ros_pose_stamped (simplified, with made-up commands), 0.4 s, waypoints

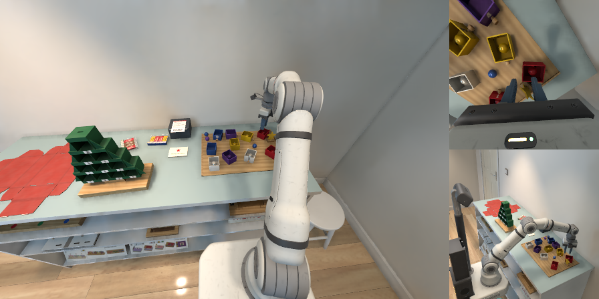R 681 -142 97, 0 0 -100, 80 -61 0, 30. Base. Camera 6 142 584, 72 -7 -69, -9 -100 0
pose: {position: {x: 0.6808, y: -0.1417, z: 0.0971}, orientation: {x: -0.896, y: -0.444, z: -0.001, w: 0.001}}
gripper: {position: 0.0305}
base: {forward: 0.0000, left: 0.0000, turn_left: 0.000}

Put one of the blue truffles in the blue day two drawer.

pose: {position: {x: 0.6122, y: -0.0896, z: 0.0876}, orientation: {x: -0.771, y: -0.637, z: -0.001, w: 0.003}}
gripper: {position: 0.0404}
base: {forward: 0.0001, left: 0.0000, turn_left: 0.000}
